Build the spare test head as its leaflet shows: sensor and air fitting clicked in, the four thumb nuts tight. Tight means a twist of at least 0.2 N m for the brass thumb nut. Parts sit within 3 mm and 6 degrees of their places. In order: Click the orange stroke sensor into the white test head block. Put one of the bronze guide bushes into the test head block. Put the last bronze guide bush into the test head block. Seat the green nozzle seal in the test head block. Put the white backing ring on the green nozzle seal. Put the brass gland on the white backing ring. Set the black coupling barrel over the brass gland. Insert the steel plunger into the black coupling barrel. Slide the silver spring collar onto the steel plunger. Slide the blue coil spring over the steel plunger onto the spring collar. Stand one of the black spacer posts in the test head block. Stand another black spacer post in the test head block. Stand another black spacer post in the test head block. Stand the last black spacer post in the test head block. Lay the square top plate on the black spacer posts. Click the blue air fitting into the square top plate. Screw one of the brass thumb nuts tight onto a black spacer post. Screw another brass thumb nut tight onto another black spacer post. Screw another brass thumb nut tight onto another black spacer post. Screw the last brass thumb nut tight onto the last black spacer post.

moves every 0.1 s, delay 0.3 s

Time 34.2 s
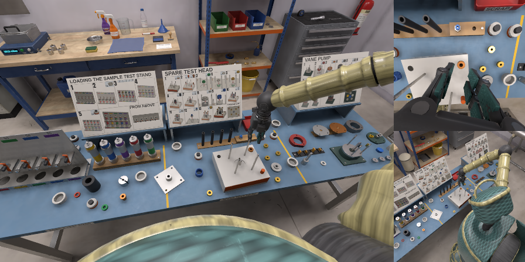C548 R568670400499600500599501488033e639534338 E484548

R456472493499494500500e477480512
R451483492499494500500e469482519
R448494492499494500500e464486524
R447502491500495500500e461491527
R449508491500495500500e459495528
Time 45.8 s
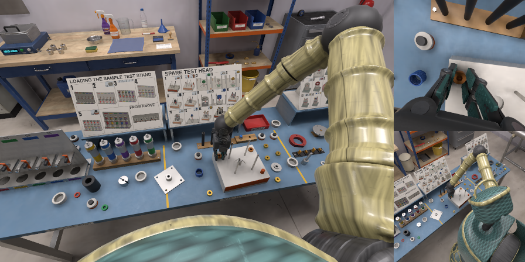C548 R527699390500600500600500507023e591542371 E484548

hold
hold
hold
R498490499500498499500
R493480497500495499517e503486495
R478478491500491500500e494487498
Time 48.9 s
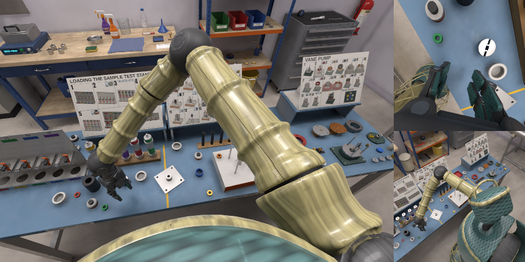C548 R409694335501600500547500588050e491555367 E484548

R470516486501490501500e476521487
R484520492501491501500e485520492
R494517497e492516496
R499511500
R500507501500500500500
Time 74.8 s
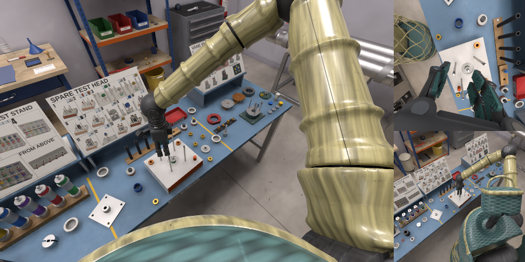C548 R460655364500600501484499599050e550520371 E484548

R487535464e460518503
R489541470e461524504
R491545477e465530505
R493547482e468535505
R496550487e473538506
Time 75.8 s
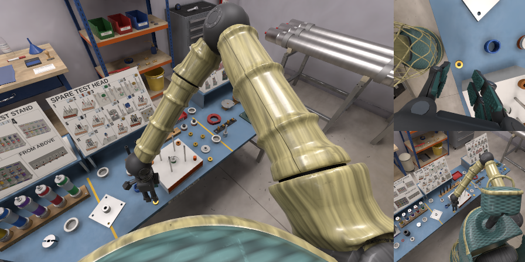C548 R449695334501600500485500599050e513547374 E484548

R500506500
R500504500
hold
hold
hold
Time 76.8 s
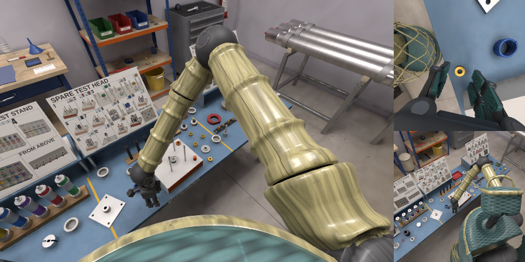C548 R449707334501600500485500599044e510556375 E484548

R500507500
R500504500
R500502500
R500501500
R500501500500500500472
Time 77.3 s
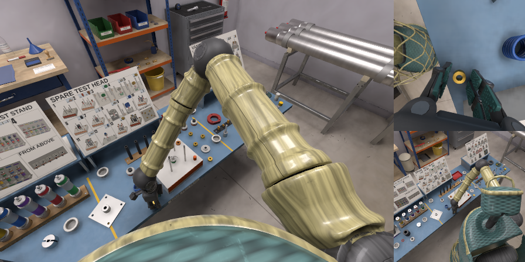C548 R449715334501600500485500599043e509562375 E484548

hold
hold
hold
hold
hold
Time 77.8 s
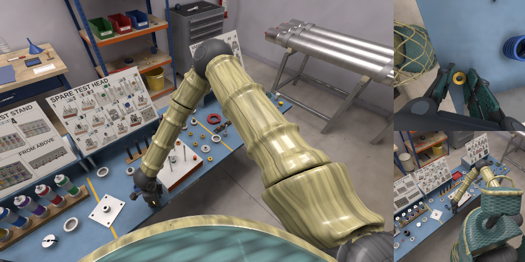C548 R449715334500600500485500599025e509562375 E484548

R500489500
R500475501
R501460502e512466499
R502452504e516460498
R502449508e520457497
R504450512e524458496
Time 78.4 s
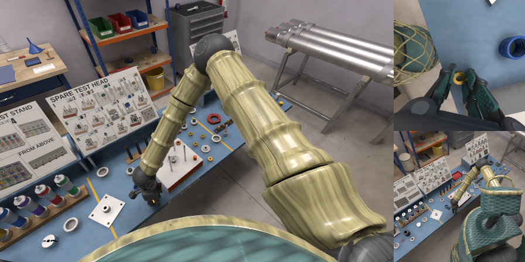C548 R449707334500600500485500599024e512553375 E484548

R505451516e529461496
R507452520e533464496
R509455524e536469496
R511459530e538474496
R513464535e539479496
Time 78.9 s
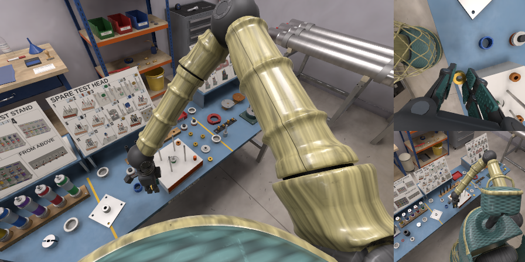C548 R451680341500600500484500599024e527531373 E484548

R514468538e540485497
R515473541e539492498
R516480543e535497499
R516494544e528506502
R516510543
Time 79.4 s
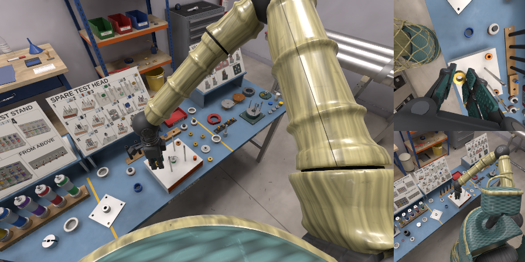C548 R458660359500600500484500599024e548521371 E484548

R513529534
R508541522e497528511
R504546512e490529511
R502544505e488528510
R500534501
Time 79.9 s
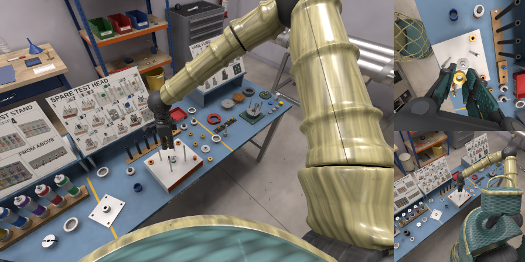C548 R466664380500600499484501599024e556530374 E484548

R500524499
R499515499
R499510499
R500507499
R500504499
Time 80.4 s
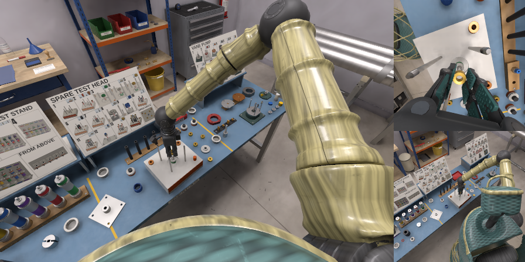C548 R467683383500600500484500599024e551541378 E484548

R500503500
R500502500
hold
hold
R500507499
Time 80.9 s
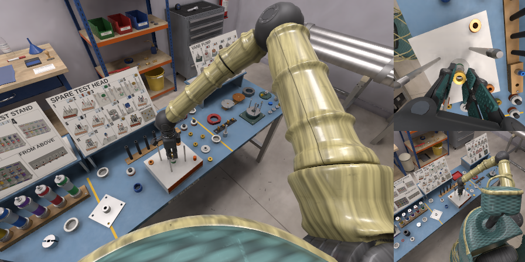C548 R467687383500600500484500599024e550542378 E484548

R499514499e496510502
R499515500e498514503
R500513500e497510502
R501513500e497509502
R500512499e497509502
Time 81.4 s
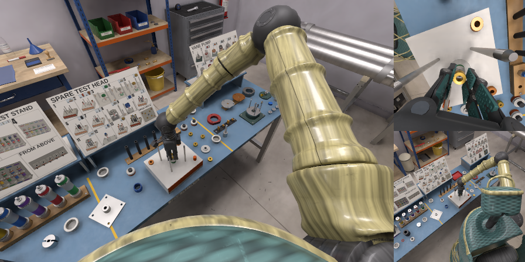C548 R467690383500600500485500599024e549546379 E484548

Re497504501
R500502500
hold
hold
R500503500500500500515
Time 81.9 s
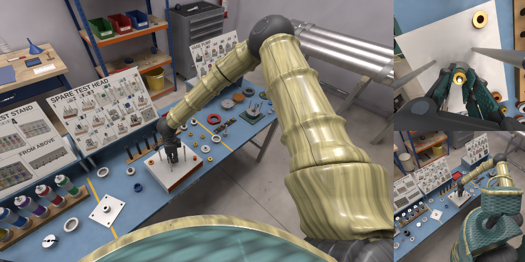C548 R467695383500600500484500599024e547549380 E484548

R500503500500500500510
hold
hold
hold
hold
hold
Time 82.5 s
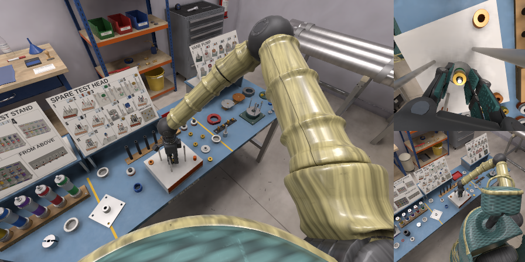C548 R467696382500600500484500599035e547550380 E484548

hold
R499488499
R499474499
R498462499e511474494
R497455498e515473493
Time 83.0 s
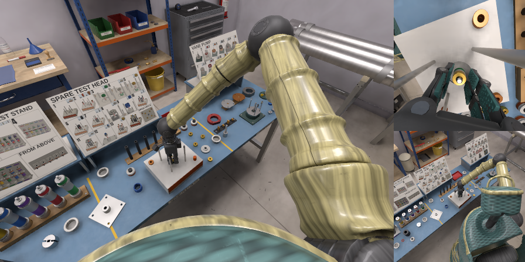C548 R467694382500600500484500599035e548548379 E484548

R495452497e512469491
R492452495e509471491
R485454490e503473491
R479458487e494476491
R471469482e482482493
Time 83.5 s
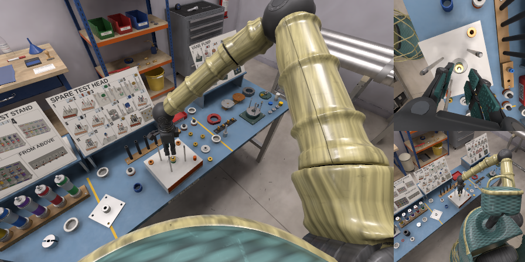C548 R464670381500600500484500599035e554532375 E484548

R464481477e472489496
R460495474e463497498
R459507474e458505499
R460516475e456512500
R462521476
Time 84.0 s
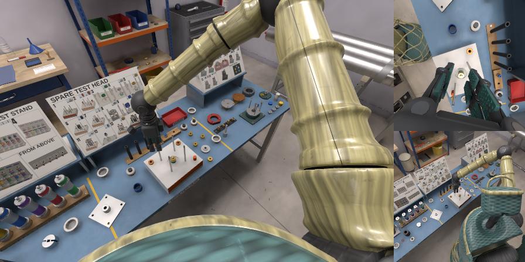C548 R448656371500600500484500599035e542524372 E484548

R464525477
R466528477e459520498
R469532479e462525498
R473536482e464526497
R479539486e470528498
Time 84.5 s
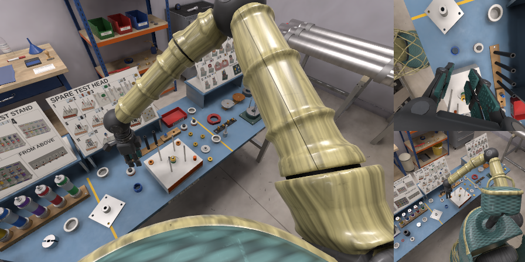C548 R428668357501600500484500599035e517532371 E484548

R485539490
R492533495
R497523498
R500511500
hold
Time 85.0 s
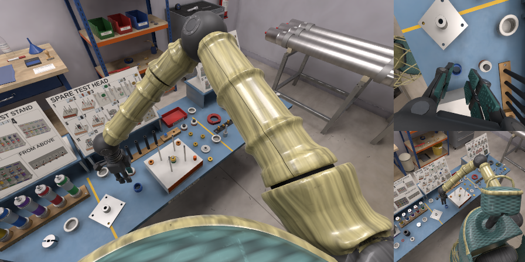C548 R417688350501600500484501599035e501547370 E484548

hold
hold
R499500499
B500500507
B500500520
B500500535
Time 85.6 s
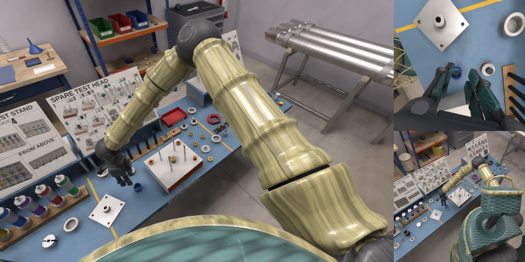C548 R417691350500600500484500599035e500548369 E484548

R498500499 B500500548
R498500499500499500500 B500500559
R499500499 B500500567
R499500499 B500500571
B500500572
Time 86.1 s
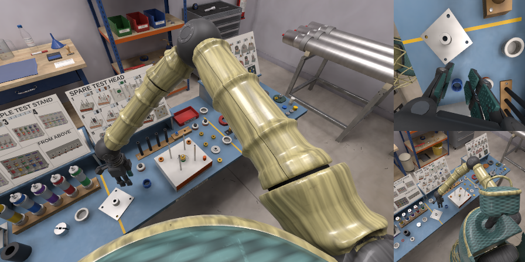C548 R417691350500600500484500599035e496548369 E484548

B500500570
B500500564
B500500555
B500500544
B500500531
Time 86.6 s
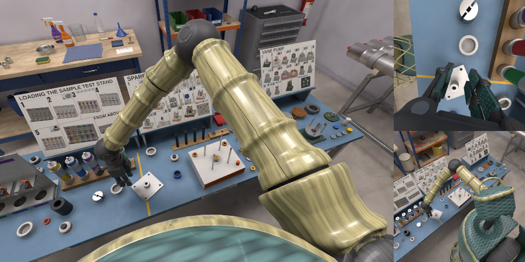C548 R417691350500600500484500599035e496548369 E484548

R502500501 B500500516
R503499501
R502499501
hold
hold
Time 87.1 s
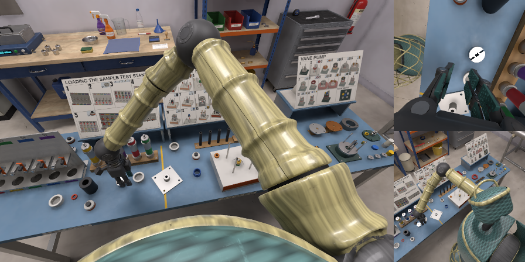C548 R417691350500600500484500599035e500548369 E484548

R497500500500500500540
R489497500500500500540
R478494499500500500540
R464492499500500500529e481508493
R455491499e477511491
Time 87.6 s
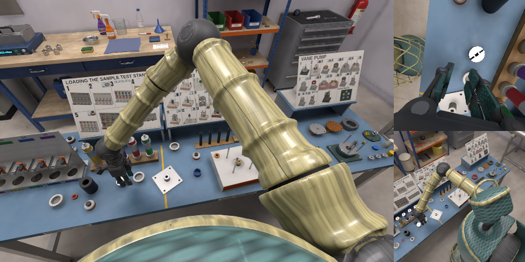C548 R416691350500600500484500599041e499549369 E484548

R452490500e474512489
R452489500e472512487
R451489499e471511485
R450490498e471513484
R450494498e469517482
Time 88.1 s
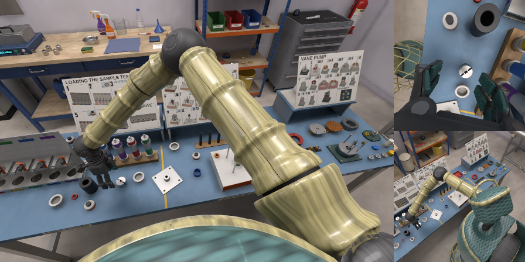C548 R395686350500600499484501599080e486554364 E484548

R454499499e471520482
R468508500
R483516500
R493516500
R499511501
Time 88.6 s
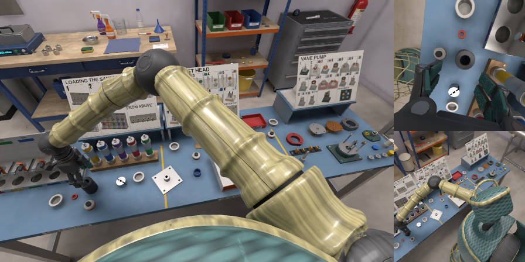C548 R369683349501600499483501599080e470565355 E484548

R501506500
R500503499
hold
R500501500
hold
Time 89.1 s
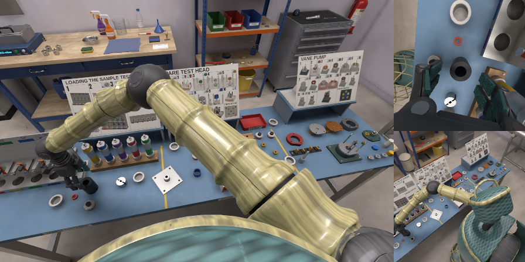C548 R366689349500600499484501599080e468569353 E484548

hold
R501511502500500500493e504517504
R501523503
R501530503e502532501
R500528501e501526499
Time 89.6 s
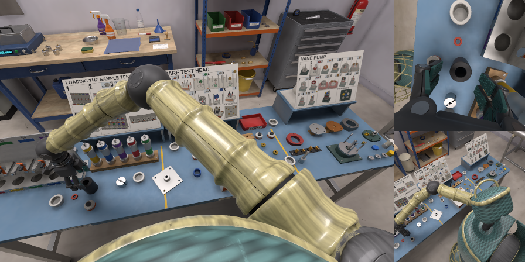C548 R365690350500600500483500599080e468572354 E484548

R501521500e499516498
R500512499e499509498
R500506500
R500504500
hold
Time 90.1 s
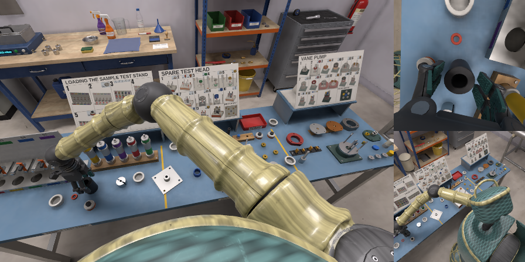C548 R366703351500600499484501599073e468583353 E484548

hold
R500499499501500500473
hold
R500500500500500500500
hold
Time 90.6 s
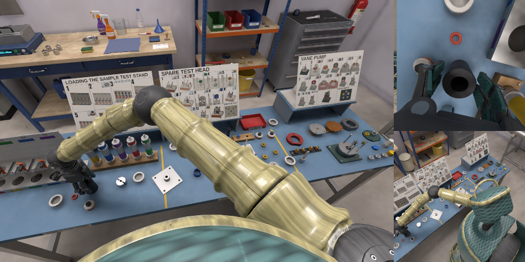C548 R366705351500600500484500599073e468584353 E484548

hold
hold
R501487500
R502472500
R508457502e512467512
R516450502500499500500e521462516
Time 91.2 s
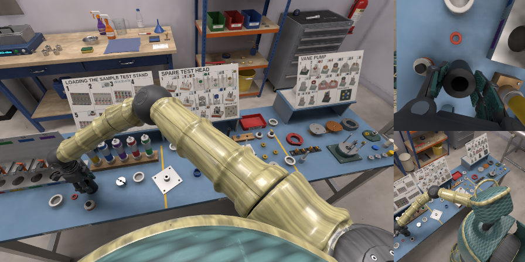C548 R366704350500600500484500599056e468582353 E484548

R525450504
R532456506
R539463507e537464519
R544467507499499499500
R547472507
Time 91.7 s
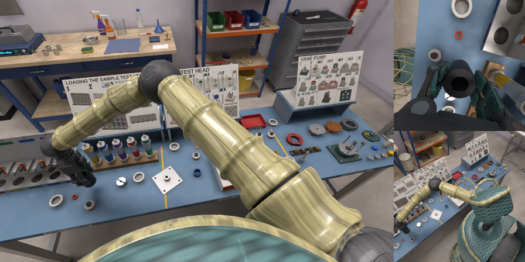C548 R374682352499600501483499598056e479561361 E484548

R549475508e543471515
R551479507e546477515
R552482508e548477513
R553484509499499500500e547478510
R553484508e548479508
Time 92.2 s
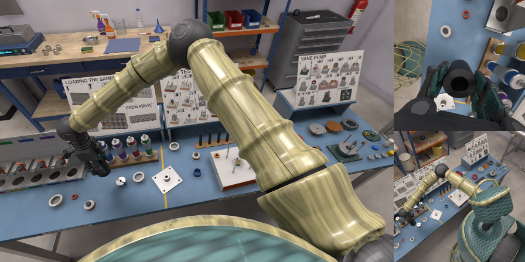C548 R399666356500600501482499598056e503544370 E484548

R553485508e548481506
R553485508500499499500e548482504
R552485508e549483502
R553485508e550484500
R553485507e552485498
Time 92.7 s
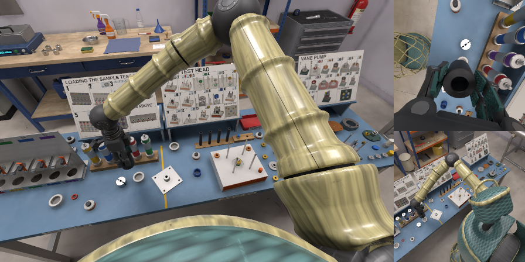C548 R427658360499600500481500598056e529532374 E484548

R553484508e553486496
R553485508e554488494
R553485508500499499500e555489491
R553485508e556492489
R553485508
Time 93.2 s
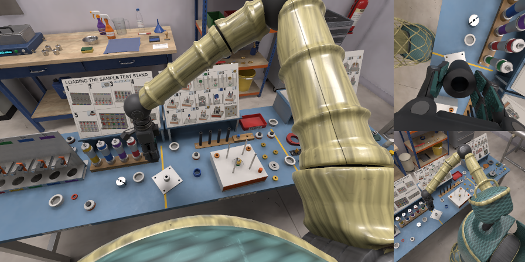C548 R456651364499600500480500598056e558525372 E484548

R553485508
R552485507e557496481
R552484507499499499500e558500479
R553485508e557500476
R553487508e556502473
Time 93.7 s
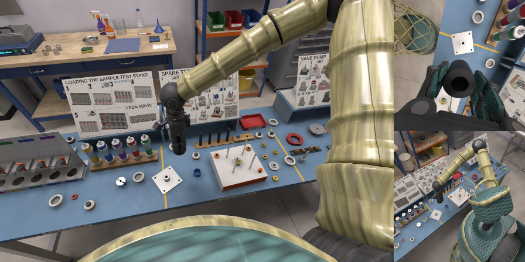C548 R485643369500600500479499598056e589521364 E484548

R554489508e556506471
R554493508e554510470
R554497508500499500500e553514468
R553505507e547520470
R552512507500499499500e543523472
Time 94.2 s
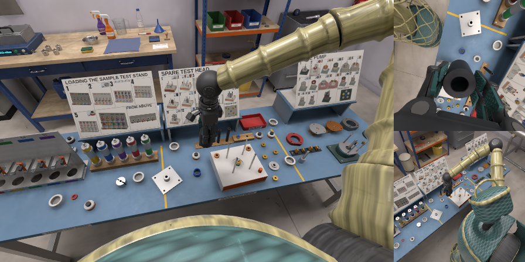C548 R513637373500600500478500597056e620524349 E484548

R547522507e536525477
R542531506e527527483
R533540504501499499500e517523491
R525546503e508522499
R517548502e501519506
